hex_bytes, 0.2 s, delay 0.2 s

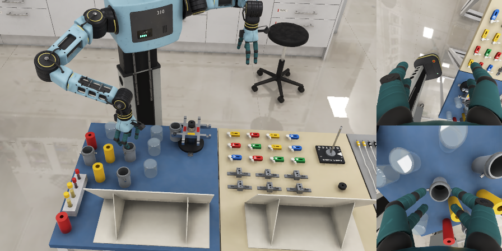R -230 1110 1094, 1 100 0, -47 1 -88, 46, tips 18 -32 130, 19 31 131, -19 31 131, -19 -31 131. L 292 920 1481, 0 100 0, 21 0 -98, 112, tips 19 66 131, 19 -66 131, -19 -66 131, -19 66 131. Base. Camera 1226, 1 68 73, 100 -2 0

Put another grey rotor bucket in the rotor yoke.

8047FD7FF80080080094B8008008008008008008008008008008008008047FD801800800800000800800800800800800800800800800800800800800800
